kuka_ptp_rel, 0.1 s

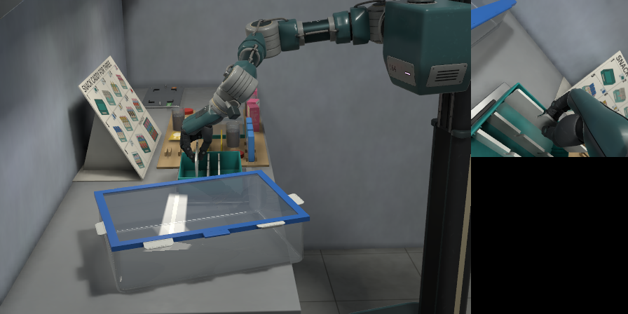R joints 83 23 -97 87 43 -84 80, 637 -57 91, -2 -21 -98, 97 -23 3, 0, tips 14 40 125, 24 54 125, 8 54 125, -10 43 56, -22 42 51. Torso joints 686. Base. Camera 976 1500 644, -26 -91 -33, -96 28 -2

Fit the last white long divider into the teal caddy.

GRIP(0.2)
